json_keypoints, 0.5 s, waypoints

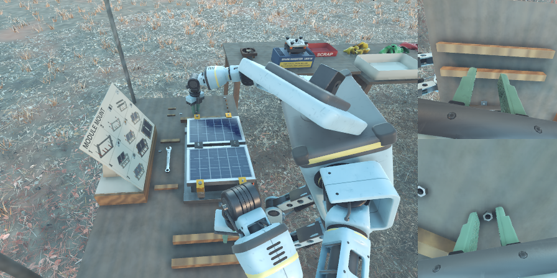R 605 -520 813, 0 -1 -100, -60 -80 0, 27. L 365 331 989, 1 0 -100, 100 1 1, 34. Base. Camera 405 607 1643, 8 -72 -69, -99 -10 0
{"right": {"points": [604.9, -519.6, 933.4, 619.5, -501.6, 813.4, 591.1, -539.1, 813.5]}, "left": {"points": [363.4, 331.7, 1108.5, 391.7, 331.4, 988.8, 337.8, 331.0, 988.2]}, "base": [0.0, 0.0, 0.000]}

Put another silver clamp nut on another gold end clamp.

{"right": {"points": [605.0, -519.7, 946.5, 611.4, -512.5, 826.5, 599.3, -528.4, 826.5]}, "left": {"points": [363.3, 331.3, 1108.5, 391.7, 331.3, 988.9, 337.7, 330.9, 988.2]}, "base": [0.1, -0.2, 0.000]}
